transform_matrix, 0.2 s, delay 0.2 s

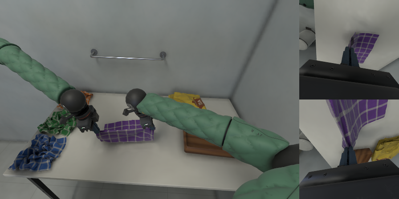R 703 -104 166, 26 -23 -94, 82 56 9, 2. L 553 117 166, 18 -13 -98, 82 56 8, 3. Base. Camera 264 -315 745, 68 36 -64, 48 -88 2
right matrix: -0.504 0.825 0.257 0.703 0.795 0.559 -0.235 -0.104 -0.337 0.086 -0.938 0.166; gripper: 0.002
left matrix: -0.536 0.824 0.182 0.553 0.819 0.560 -0.126 0.117 -0.206 0.081 -0.975 0.166; gripper: 0.003
base: 0.000 0.000 0.000

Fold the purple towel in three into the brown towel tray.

right matrix: -0.469 0.833 0.295 0.723 0.816 0.536 -0.218 -0.122 -0.339 0.138 -0.930 0.241; gripper: 0.000
left matrix: -0.505 0.834 0.220 0.578 0.838 0.536 -0.106 0.103 -0.207 0.131 -0.970 0.242; gripper: 0.005
